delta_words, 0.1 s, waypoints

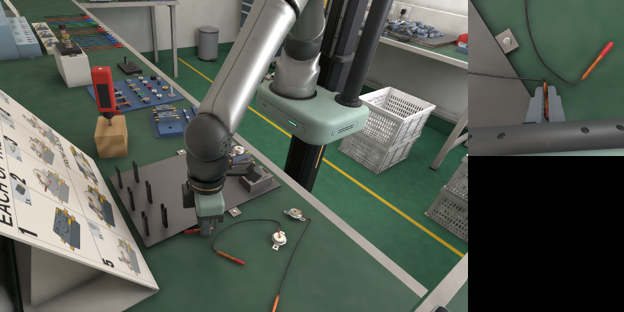R -21 485 398, 0 100 0, 23 0 -97, 6. Base. Camera 503, 5 60 80, 100 -8 0

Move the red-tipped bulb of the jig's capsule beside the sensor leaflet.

R up 30 tipaway 0 open 1 B500500500
